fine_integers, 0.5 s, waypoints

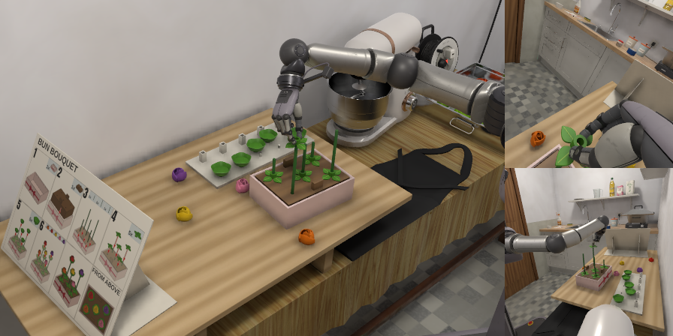R 545 -253 354, -27 26 -93, 71 70 -1, 5, tips 13 27 105, 13 52 106, 5 38 54, -8 36 48. Base. Camera 870 934 1167, -15 -79 -59, -99 17 2
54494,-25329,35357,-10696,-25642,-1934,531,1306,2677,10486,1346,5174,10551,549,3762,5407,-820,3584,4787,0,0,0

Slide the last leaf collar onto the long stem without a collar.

54629,-25091,26237,-10683,-25629,-1950,0,1383,3394,10314,1432,4476,10380,547,3771,5409,-818,3588,4779,9,6,0
